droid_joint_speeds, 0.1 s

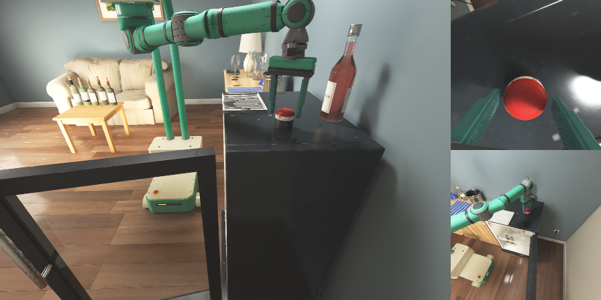R joints -37 96 -91 26 -86 95 92, 592 616 1051, 0 1 -100, -49 -87 -1, 77. Camera 1239 405 1298, -86 1 -52, 2 100 -1

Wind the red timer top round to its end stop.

[0.00, 0.00, 0.00, 0.00, 0.00, 0.00, 0.00, 0.71]
